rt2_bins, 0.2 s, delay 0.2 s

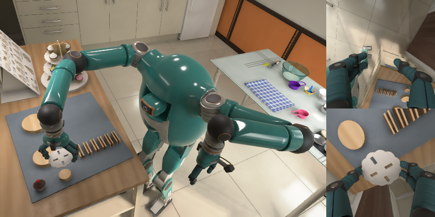R 573 -65 145, 1 0 -100, -76 66 -1, 83, tips 0 -50 146, 12 50 146, -12 50 146. L 294 381 284, 0 1 -100, 100 1 0, 60, tips 0 39 145, 12 -38 147, -12 -38 146. Base. Camera 755 531 981, -58 -45 -69, -70 70 13

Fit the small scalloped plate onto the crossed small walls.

0 120 92 139 128 127 131 117 128 128 128 128 128 128 128 128 128 128 128 128 128 128 128 135 128 128 128 128 128 128 128 128 128 128 128 128
